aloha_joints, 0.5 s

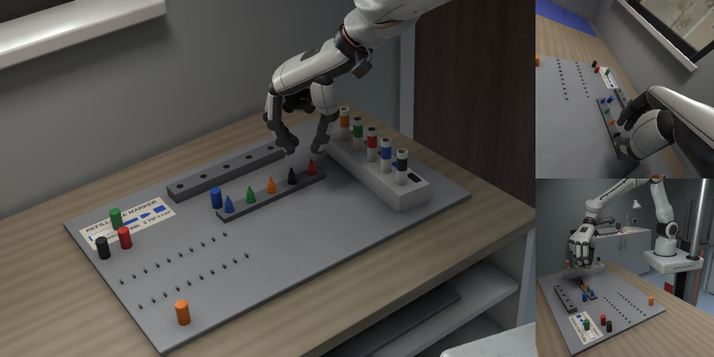R joints -9 17 104 -122 -45 114, 636 206 130, 3 3 -100, 58 81 4, 23, tips 21 44 177, 34 89 178, 9 89 178, -14 57 93, -31 56 85. Torso joints 510. Base. Camera -476 557 858, 80 -20 -56, -30 -95 -9
[-0.151, 0.300, 1.818, -2.130, -0.780, 1.981, 0.17, 0.021, 0.044, 0.177, 0.034, 0.089, 0.178, 0.009, 0.089, 0.178, -0.014, 0.057, 0.093, -0.031, 0.056, 0.085, 0.510, 0.000, 0.000, 0.000]

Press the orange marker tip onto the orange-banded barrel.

[-0.267, 0.424, 1.787, -2.131, -0.503, 2.022, 0.17, 0.021, 0.045, 0.177, 0.034, 0.089, 0.178, 0.009, 0.088, 0.178, -0.014, 0.057, 0.093, -0.030, 0.056, 0.084, 0.510, 0.000, 0.000, 0.000]
